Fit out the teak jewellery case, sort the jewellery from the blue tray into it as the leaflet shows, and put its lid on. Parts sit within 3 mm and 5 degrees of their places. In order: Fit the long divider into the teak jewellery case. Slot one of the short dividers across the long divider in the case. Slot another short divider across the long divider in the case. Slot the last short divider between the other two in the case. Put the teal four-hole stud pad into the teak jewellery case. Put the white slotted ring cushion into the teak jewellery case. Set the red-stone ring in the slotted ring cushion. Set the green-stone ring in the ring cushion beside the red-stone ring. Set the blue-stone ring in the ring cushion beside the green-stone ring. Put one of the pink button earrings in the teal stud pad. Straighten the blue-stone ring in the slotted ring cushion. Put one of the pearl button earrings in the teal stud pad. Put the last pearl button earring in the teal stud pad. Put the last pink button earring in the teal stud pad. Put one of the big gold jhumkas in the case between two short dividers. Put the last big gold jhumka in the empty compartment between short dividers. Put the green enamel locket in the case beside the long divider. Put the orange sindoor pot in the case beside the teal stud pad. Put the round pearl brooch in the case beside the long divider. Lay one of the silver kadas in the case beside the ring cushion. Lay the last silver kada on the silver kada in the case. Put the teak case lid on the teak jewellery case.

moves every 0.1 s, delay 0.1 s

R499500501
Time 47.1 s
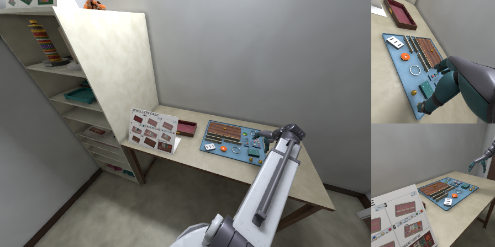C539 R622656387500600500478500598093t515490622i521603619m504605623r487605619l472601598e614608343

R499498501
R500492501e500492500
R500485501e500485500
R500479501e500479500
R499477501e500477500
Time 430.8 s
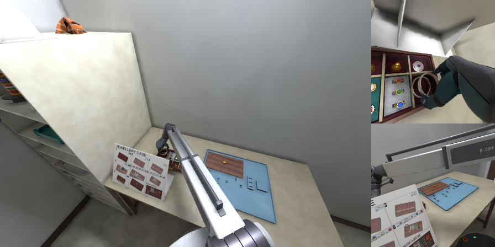C539 R453716421509599505415510449037t515506622i515584623m507532569r492529564l483531557e479657413

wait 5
R502500500
hold
hold
hold
R502503500
R503507500500501499500
R503511501
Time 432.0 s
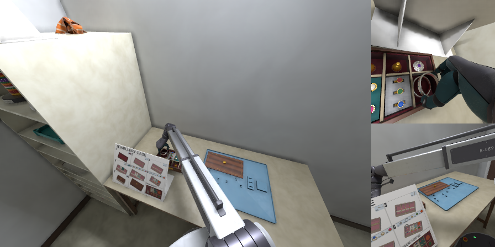C539 R454716421509599505415510449037t515506622i515584623m507532569r492529564l483531557e479658413

R502514501
R501515500
R500513500
R500508500
R501505501
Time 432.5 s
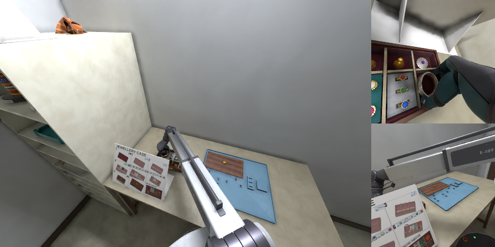C539 R454723421510599505414511450037t515506622i515584623m507532569r492529564l483531557e479664413

hold
R501501500
hold
hold
Ri500491500r499500498
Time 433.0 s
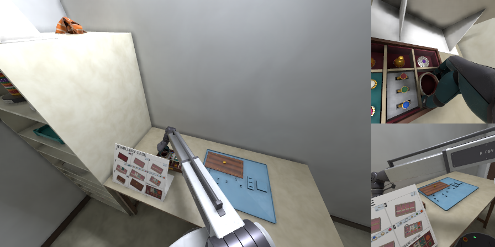C539 R454725421510599505414511450036t515507622i515583623m507532569r492529564l483531557e479665413

Rt500506500i500496500r500500499
Rt500499500i501500500r501500500
Ri501500500r501500500
Rt500498500i501500500
Ri499500500r499500500
Rt500498500i499501500
Rt501497500i500501500
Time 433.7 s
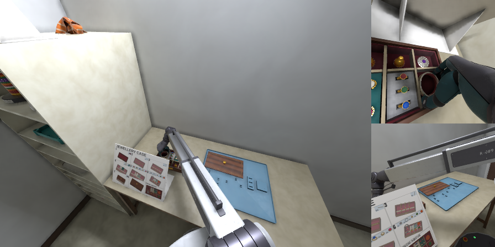C539 R454725421510599505414511450039t515505622i515586623m507532569r493529565l483531557e479665413

Ri500501500
Rt501497500
Rt501496500
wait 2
R501491501t501501499i500497500m500504517r499503513l499501514
R503482501t501505499i500494500
R509472499500502500500t500509500i500491501
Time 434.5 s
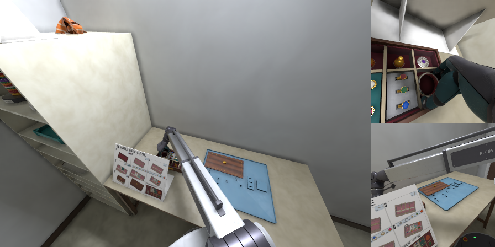C539 R454724421510599505414511449040t515504622i515587623m507533572r492529567l483531559e479664413

R518468498500503501500t500510500i500492500
R534477496500506501500t500509500i500493500
R548490494499509501500t500506500i500497500
R555498493499511501500t500505500i500497500
R555500493499511501500t500506500i500497500
